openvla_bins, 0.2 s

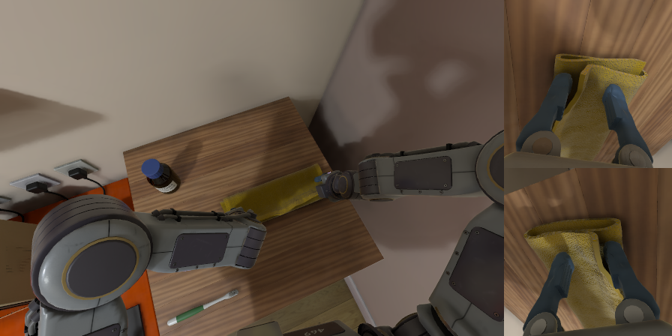R 209 55 638, -9 10 99, 34 94 -6, 32. L -42 146 602, -11 11 99, -34 -94 6, 32. Base. Camera 786, 0 -37 -93

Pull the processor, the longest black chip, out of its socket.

131 135 125 119 131 127 112 131 135 125 119 131 127 114 128 128 128
